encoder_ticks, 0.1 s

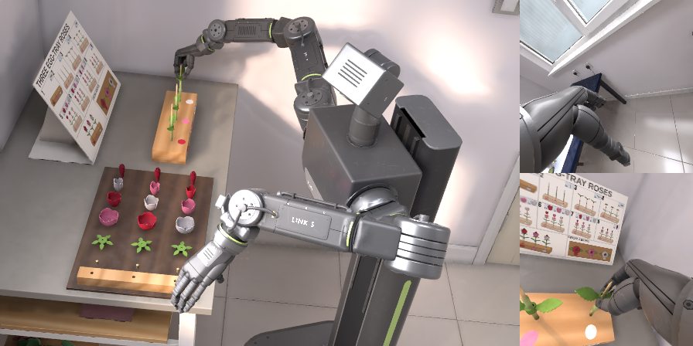R joints 66 109 -93 66 137 -34 -11, 292 -754 142, 25 23 -94, 67 -74 0, 3, tips 13 28 104, 13 48 106, 5 38 52, -8 36 47, -18 35 43. L joints -18 131 32 118 93 -65 73, 484 272 353, 0 0 -100, -94 -34 0, 81, tips 13 10 103, 18 -89 104, 3 -90 105, -11 -90 102, -24 -88 86. Torso joints 688. Base. Camera 726 1116 1402, -28 -71 -65, -95 29 10
2800,3289,984,2798,3607,1660,1922,3,13,28,104,13,48,106,5,38,52,-8,36,47,-18,35,43,1847,3540,2417,3390,3104,1306,2884,81,13,10,103,18,-89,104,3,-90,105,-11,-90,102,-24,-88,86,688,0,0,2048

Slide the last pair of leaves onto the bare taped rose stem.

2826,3274,936,2785,3637,1679,1892,0,13,36,102,15,39,103,5,38,52,-8,36,47,-18,34,44,1847,3540,2417,3390,3104,1306,2884,81,13,10,103,18,-89,104,3,-90,105,-11,-90,102,-24,-88,86,688,0,0,2048
